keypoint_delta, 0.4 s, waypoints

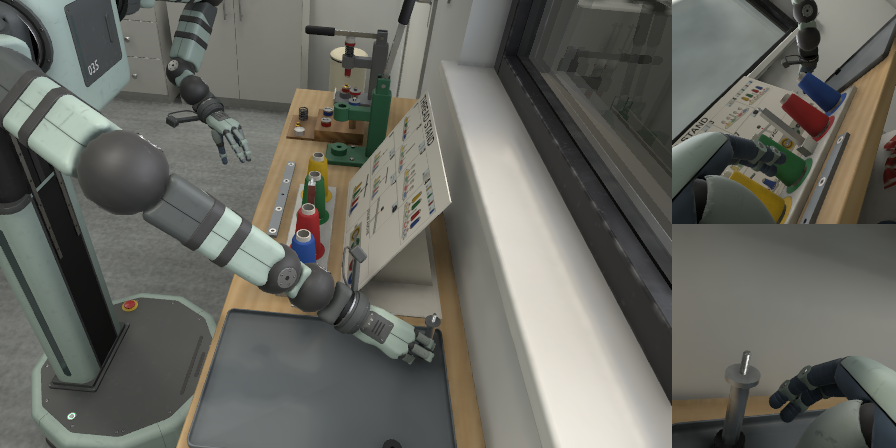R 164 611 473, 54 78 32, 69 -19 -70, 38, tips 12 14 104, 20 65 105, 5 65 105, -9 34 56. L -201 594 966, 34 87 -36, -61 49 62, 81, tips 13 11 103, 20 -89 104, 5 -89 105, -8 -34 56. Base. Camera 1430, 4 62 78, 100 -7 0

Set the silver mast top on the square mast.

R522532514503499497497501503t500504500i500496500m500496500r500500499 L500501501500499500500500500t500500500i500500500m500500500r500500500 B500500500
